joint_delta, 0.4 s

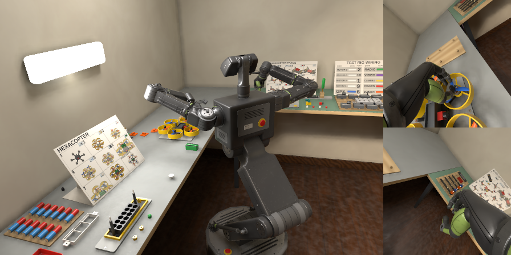R joints 92 86 -64 124 75 -93 54, 398 -394 1009, 1 0 -100, 94 -34 1, 11, tips 17 29 106, 18 65 108, 6 44 74, -10 40 66, -21 39 59. L joints 119 38 -124 118 -113 38 -121, 468 73 888, 5 -3 -100, -82 58 -6, 20, tips 16 -27 125, 24 -62 125, 6 -62 125, -10 -40 66, -21 -39 59. Torso joints 314. Base. Camera -1120 821 1590, 84 -38 -39, -44 -90 -8

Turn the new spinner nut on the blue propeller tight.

R500501500500500501499499t500500500i499500500m500500499r500500500l500500500 L510548486529496498477495t499495499i500500499m500500500r500500499l500500501 B500500500
